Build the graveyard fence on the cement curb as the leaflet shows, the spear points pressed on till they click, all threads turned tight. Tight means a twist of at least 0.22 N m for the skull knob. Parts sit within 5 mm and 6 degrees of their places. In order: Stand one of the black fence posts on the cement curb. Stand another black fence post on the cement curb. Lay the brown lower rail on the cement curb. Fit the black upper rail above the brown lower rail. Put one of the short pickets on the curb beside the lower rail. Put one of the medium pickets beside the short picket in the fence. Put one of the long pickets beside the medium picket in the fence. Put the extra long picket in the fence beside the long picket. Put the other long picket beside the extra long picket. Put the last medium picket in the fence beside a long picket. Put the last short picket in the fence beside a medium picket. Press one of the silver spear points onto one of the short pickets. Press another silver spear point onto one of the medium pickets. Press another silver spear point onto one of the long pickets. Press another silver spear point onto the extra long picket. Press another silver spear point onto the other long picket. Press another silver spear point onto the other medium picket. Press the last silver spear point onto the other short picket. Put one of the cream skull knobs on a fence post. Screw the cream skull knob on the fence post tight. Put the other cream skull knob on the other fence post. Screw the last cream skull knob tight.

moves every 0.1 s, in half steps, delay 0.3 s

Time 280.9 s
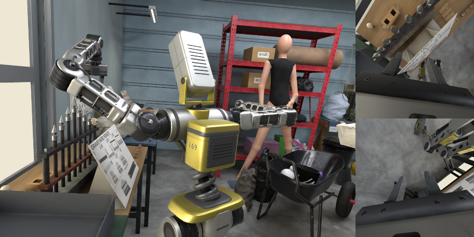C510 R584584570475595480465472411045e638537522 L402523501491598515584499554058e411504432

L415512447512500507500
L417520447510500507500
L417526447510500509500
L419534447510500509500
L423540449510500507500
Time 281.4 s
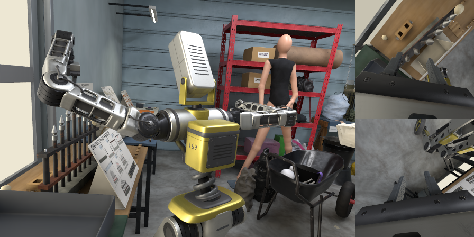C510 R584584570475595480465472411045e638538522 L378524486485595526585499553058e408515420

L425548451508500504500
L429554452506500504500
L435562456506500504500
L438568460
L444576465
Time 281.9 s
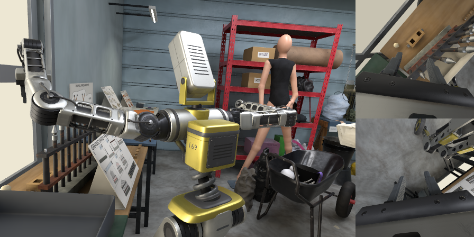C510 R584584570475595480465472411045e638538522 L357535472480592534585499552058e407528412

L450582469
L456588473
L461592478
L467594484
L471596488
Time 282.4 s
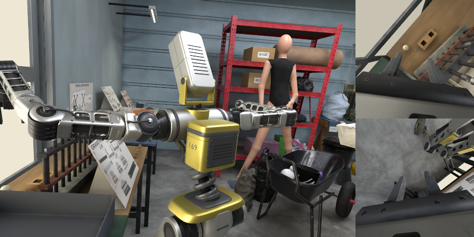C510 R584584570475595480465472411045e638538522 L341556462478591536585499552058e407538408

L476598495
L484600499
L488600503
L492600508
L495596512
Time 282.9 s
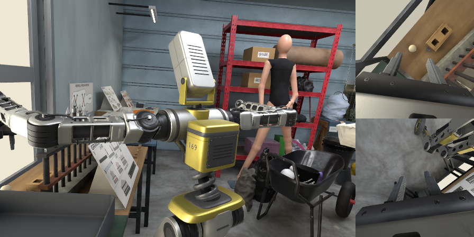C510 R584584570475595480465472411045e638538522 L333582458478591536585500552058e408544405

L499590512
L497578514
Re502500500 L493566520e484504531
L493542516
hold
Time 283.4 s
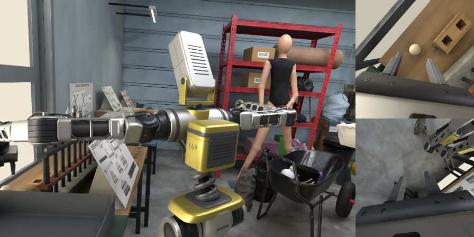C510 R584584570475595480465472411045e638538522 L331609461478591536585500553058e407544408

L500500500
hold
hold
L498518508
L495544516
